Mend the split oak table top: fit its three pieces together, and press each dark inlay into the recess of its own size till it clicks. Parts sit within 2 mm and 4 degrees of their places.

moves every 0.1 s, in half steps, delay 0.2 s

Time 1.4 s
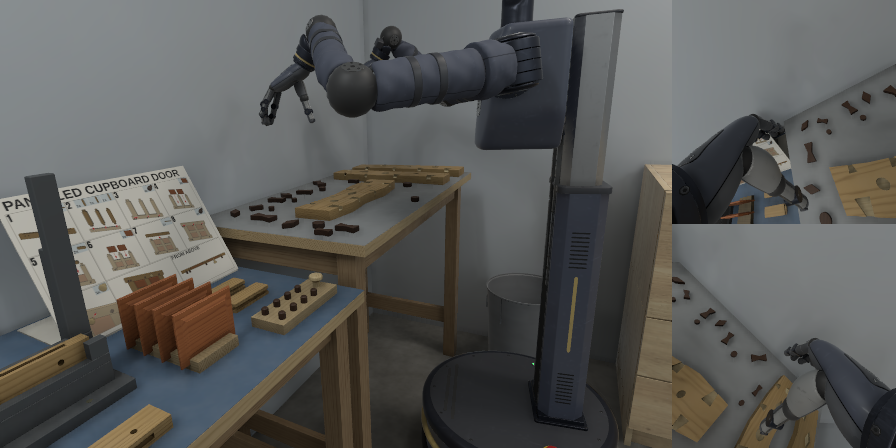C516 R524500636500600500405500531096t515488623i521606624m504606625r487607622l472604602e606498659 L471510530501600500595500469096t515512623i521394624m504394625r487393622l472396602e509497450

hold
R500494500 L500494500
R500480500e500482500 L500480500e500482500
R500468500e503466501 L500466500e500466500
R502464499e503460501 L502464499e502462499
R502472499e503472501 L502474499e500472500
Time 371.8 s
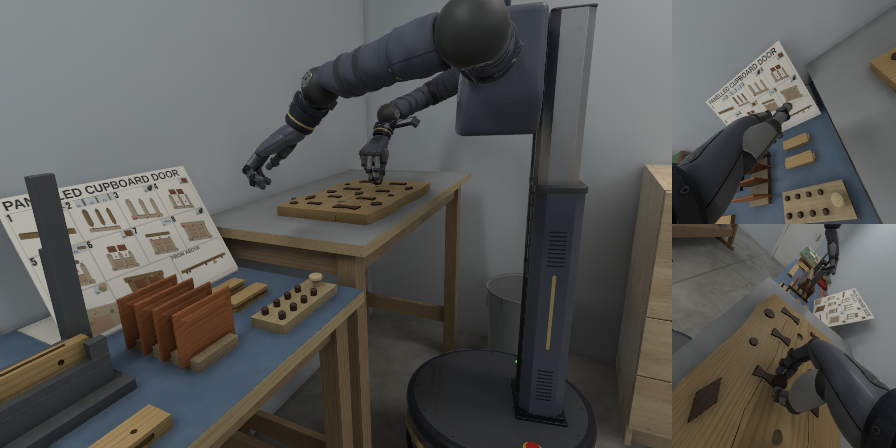C516 R529560575498600496447495416018t515530624i524563625m506564625r490542556l478542551e589497660 L471543466500600500595500470000t564404580i523419605m505416611r487422606l468431591e546482398

R428500423
R428500423
R433500427
R450506446
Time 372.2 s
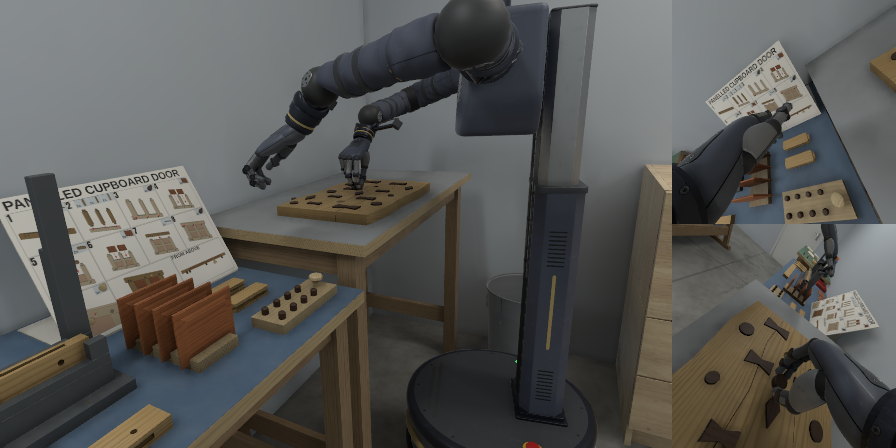C516 R513560558498600496447495416018t515530624i524563625m506564625r490542556l478542551e567502649 L470543466500600500595500470000t564404580i523419605m505416611r487422606l468431591e546483398

R470510469
R488508489
hold
hold
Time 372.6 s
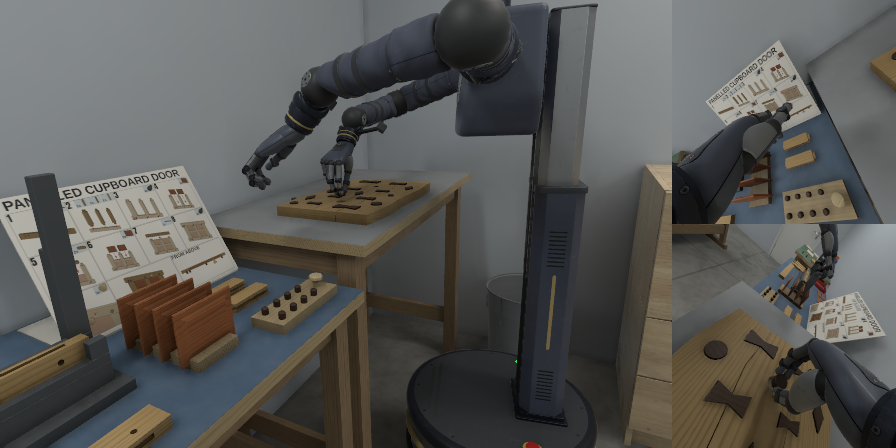C516 R502561546498600496447495416018t515530624i524563625m506564625r490542556l478542551e554505637 L470543466500600500595500470000t564404580i523419605m505416611r487422606l468431591e546483398

hold
R499510498
R499518498
R502518499
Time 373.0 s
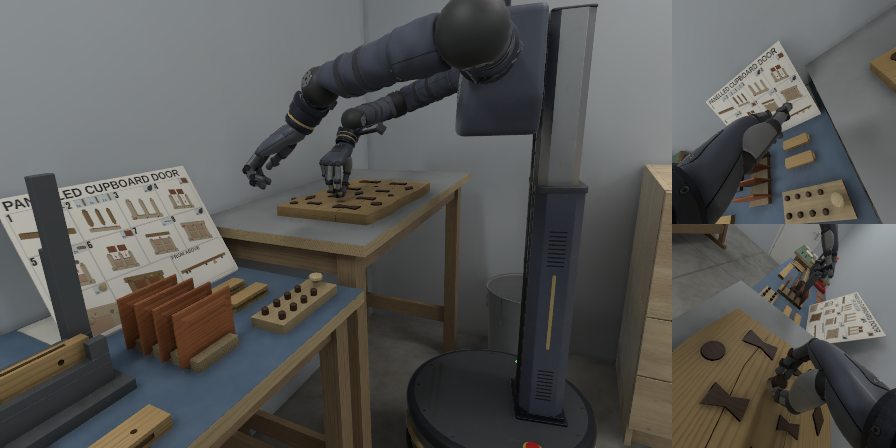C516 R501562546497600496446495416018t515530624i524563625m506564625r490542556l478542551e554505637 L471543466500600500595500470000t564404580i523419605m505416611r487422606l468431591e546483398

R500512500
R500508500
R500506500
R500504500
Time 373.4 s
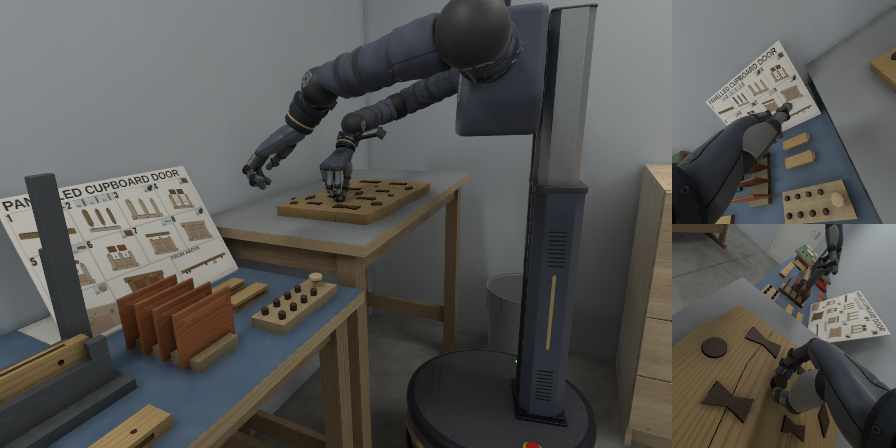C516 R501565545497600496446495416018t515530624i524563625m506564625r490542556l478542551e555507636 L470543466500600500595500470000t564404580i523419605m505416611r487422606l468431591e546483398

R500504500
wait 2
R500502500t501508498i499497499m500496498r500501500
R500500500t501506499i500498500m500497499
R500498500t501504499m500498499l500500501
Rt501503499i500499500r500500502l501499502
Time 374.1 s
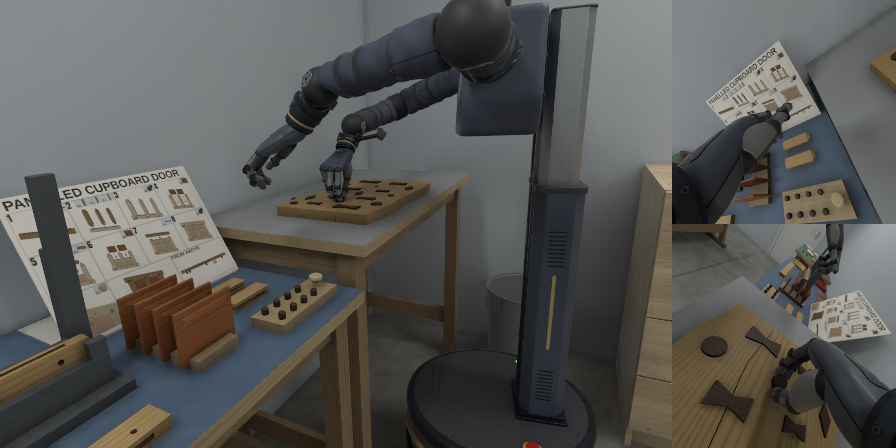C516 R501566545497600496446495416018t515530624i524563625m506564625r490542556l478542551e555507636 L471543466500600500595500470000t564404580i523419605m505416611r487422606l468431591e546483398

Rt500503499r500499503l501499503
Rt500502500m500499500r500499503l501499503
Rt500502500i500499500
Rt500501500i500499500r500500499l500500499
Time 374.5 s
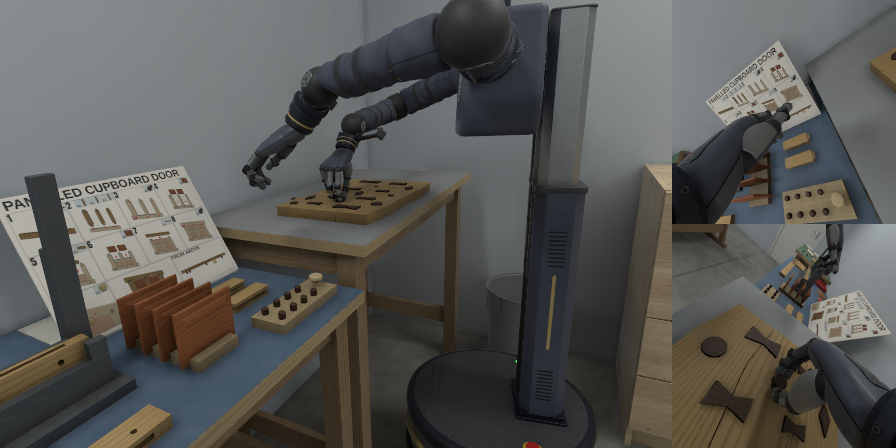C516 R501565545497600496446495416019t516529624i524563625m507564625r490542558l479541553e555507636 L470543466500600500595500470000t564404580i523419605m505416611r487422606l468431591e546483398

Rt500500499i500501500m500501500
Rt500498500i500502500m500502500
Rt500497500i500504500m500504500r500501499
Rt500496500i500504500
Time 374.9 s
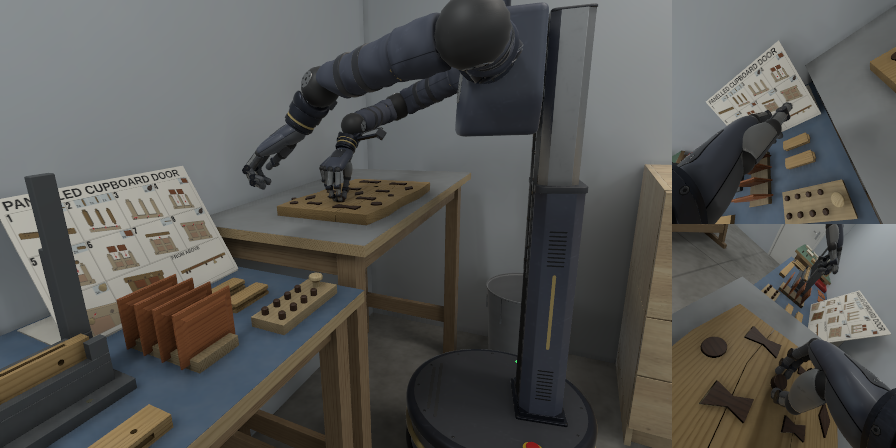C516 R501565545497600496446495416021t515528624i524564626m507564625r490542559l478541553e555507636 L470543466500600500595500470000t564404580i523419605m505416611r487422606l468431591e546483398

Rt500498500i500504500r500500502l500500502
Rt500499500m500501500r500500503l501498503
Rm500501500r500498506l501498503
Rl501498503
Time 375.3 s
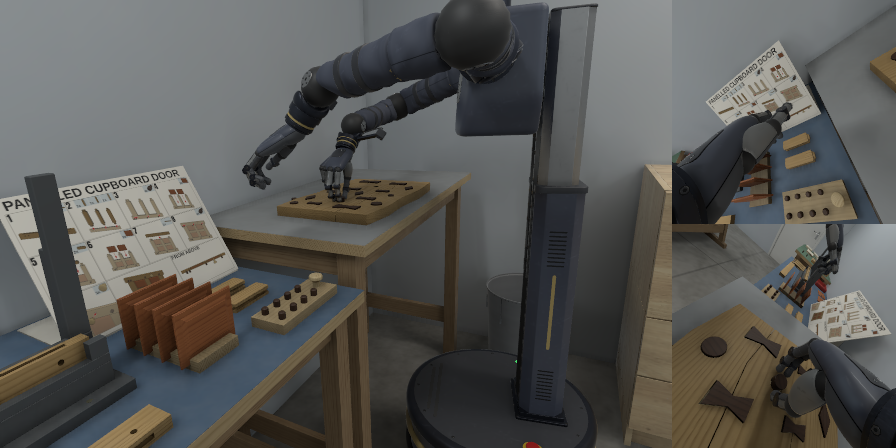C516 R501565545497600496446495416028t515525624i524568626m507568625r490542558l478541553e555507636 L470543466500600500595500470000t564404580i523419605m505416611r487422606l468431591e546483398

Rl500500502
Rr500500502l500500502
Rr500500502
Rl500500501
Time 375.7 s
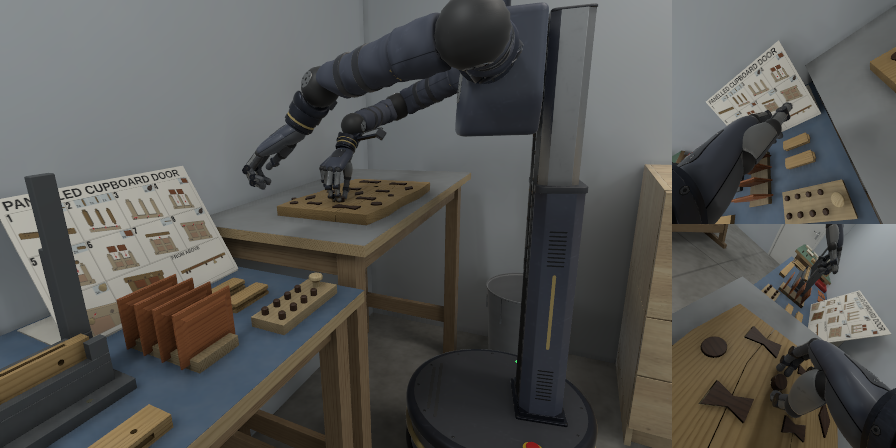C516 R501565545497600496446495416030t515525624i524570626m507569625r490540565l479538558e555507636 L470543466500600500595500470000t564404580i523419605m505416611r487422606l468431591e546483398

R500496500l500501501
R500490500
R500484500
R501480502502500499500
R505472504508500495500
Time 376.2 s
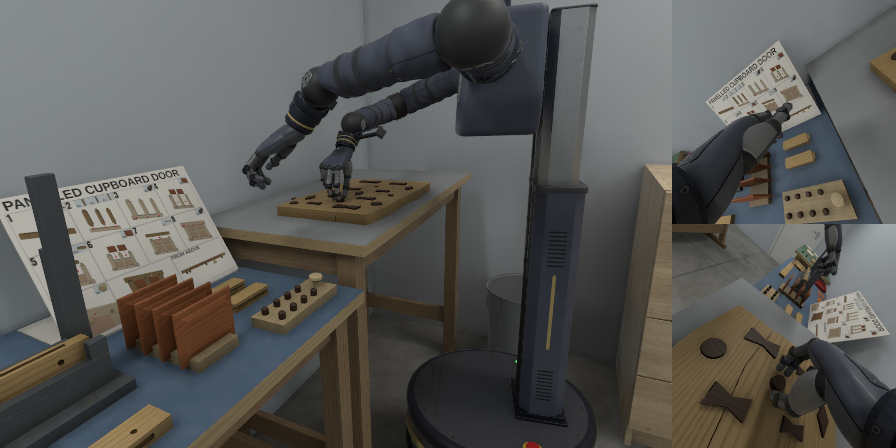C516 R501564545497600496446495416030t515525624i524570626m507569625r490540566l478539559e554507636 L470543466500600500595500470000t564404580i523419605m505416611r487422606l468431591e546483398

R509464506517500489500e477456494
R518466517523500485500
R528474527527500482500
R530484528528500481500
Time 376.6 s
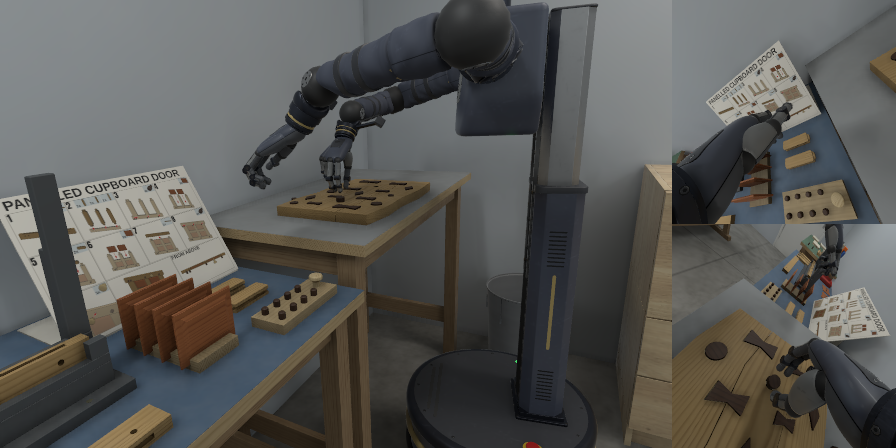C516 R503557547503600504446505416030t515525624i524570626m507569625r490540566l478539559e552501636 L470543466500600500595500470000t564404580i523419605m505416611r487422606l468431591e546483398

R525492524528500484500
R512496514517500489500
R502498503
R500500500
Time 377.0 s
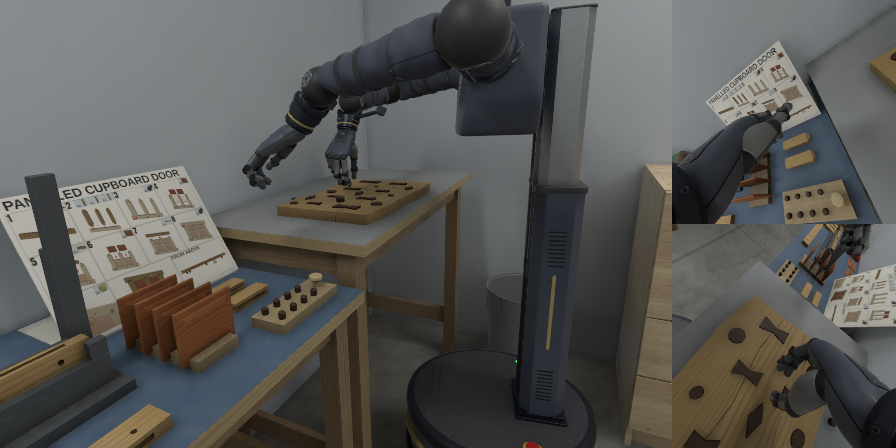C516 R509554553515596524448528419030t515525624i524570626m507569625r490540566l478539559e548493634 L471543466500600500595500470000t564404580i523419605m505416611r487422606l468431591e546483398

hold
hold
Rt515505500i500510501m500505502r500500501
Rt539523493i502535497m500526504r499500517l501498505
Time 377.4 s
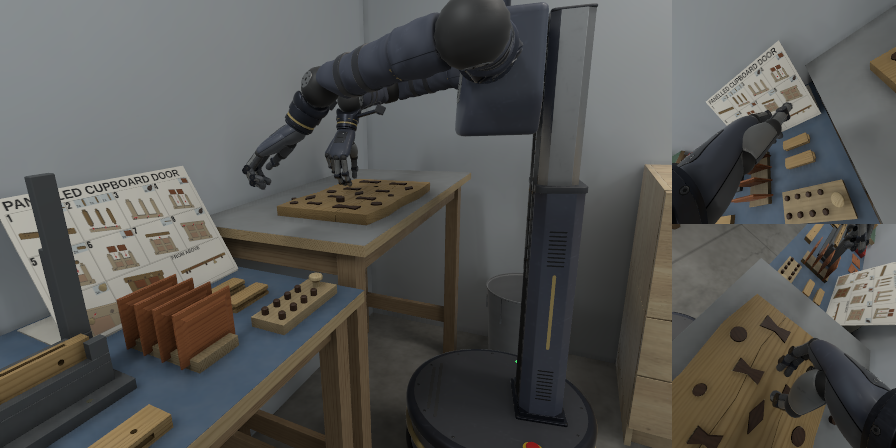C516 R509554554516596524449529419030t515525624i524570626m507569625r490540566l478539559e547492633 L471543466500600500595500470000t564404580i523419605m505416611r487422606l468431591e546483398

Rt549543478i503560482m499557496r496526548l497507529
Rt535557462i502557474m498570479r491578545l487542544
Rt502559456i500535477m498548479r494597514l477575524
Rt489537471i500514487r496574483l484570498
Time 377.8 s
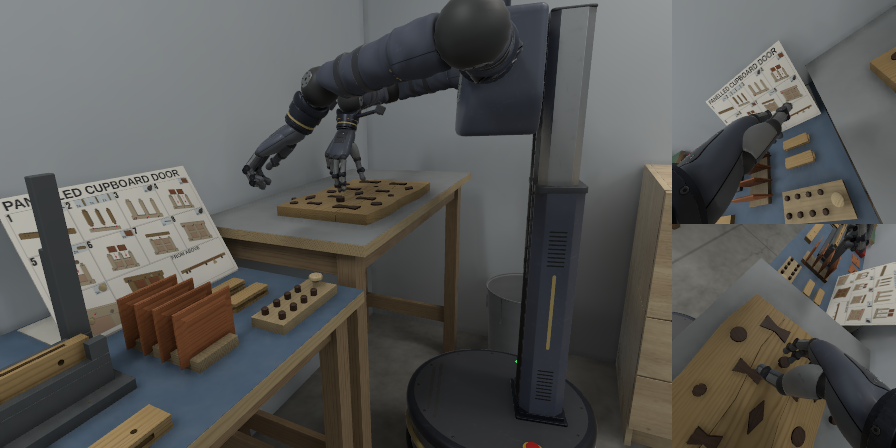C516 R509554553516596524449529419046t563555611i527619617m506613627r488551604l480541580e547492633 L470543466500600500595500470000t564404580i523419605m505416611r487422606l468431591e546483398

Rt488515489i500502498m499509492r501527485l491536487
Rt494504499i499491507m500502498l499510492
Rt500499501i498470514m500483509r501490506l501500500
Rt504496503i497452508m500455513r502468512l505485507
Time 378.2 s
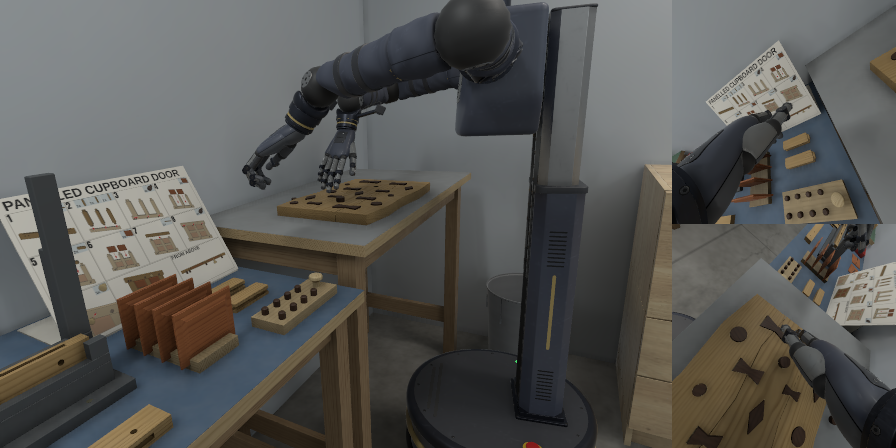C516 R509554553516596524449529419028t559601575i527641600m504650606r483640603l457616592e547492633 L470543466500600500595500470000t564404580i523419605m505416611r487422606l468431591e546483398

Ri498455498m500444503r503450505l508466507
Rt505496502i499472491m500458494r503454495l509459498
Rr501475493l506473494
Rt502498502m500493496r500492496
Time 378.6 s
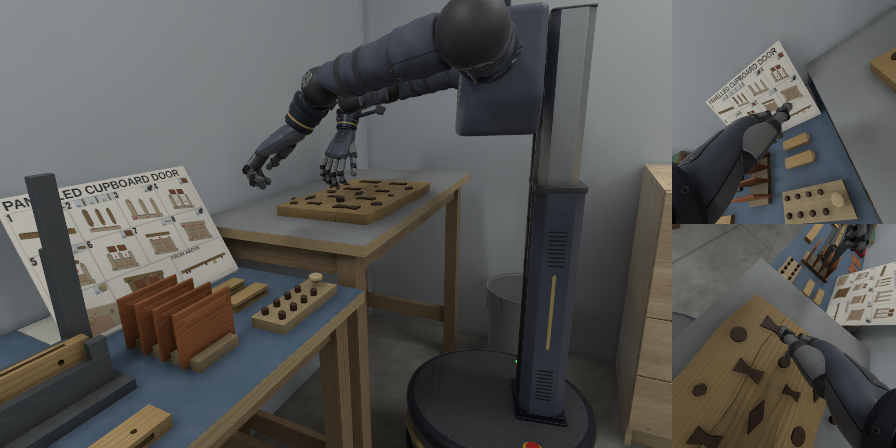C516 R509554553516596524449529419000t562598578i524587609m505596617r486595613l464589600e547492633 L470543466500600500595500470000t564404580i523419605m505416611r487422606l468431591e546483398

Rr500497498l500496497
R500504500t500499501m500499499
R500524500l500498498
R502542499
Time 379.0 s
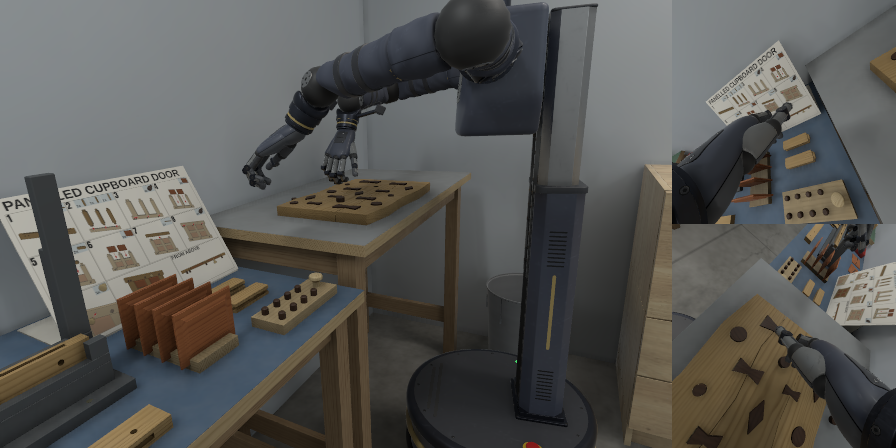C516 R509554553516596524449529419000t565596580i523581604m505584611r487579606l468570592e547492633 L470543466500600500595500470000t564404580i523419605m505416611r487422606l468431591e546483398

R500540500
R501534502
R501536502
R501540502
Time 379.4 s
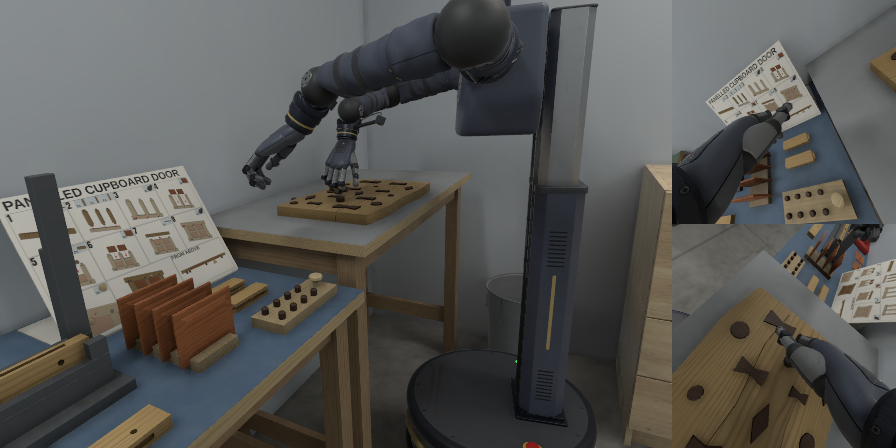C516 R509562553516596524449529419000t565596580i523581604m505584611r487579606l468569591e547496633 L470543466500600500595500470000t564404580i523419605m505416611r487422606l468431591e546483398

R502542503m500501501
R504548507m500503503
R505544508m500505505e498510494
R507540510507500493500m500508506e495504492
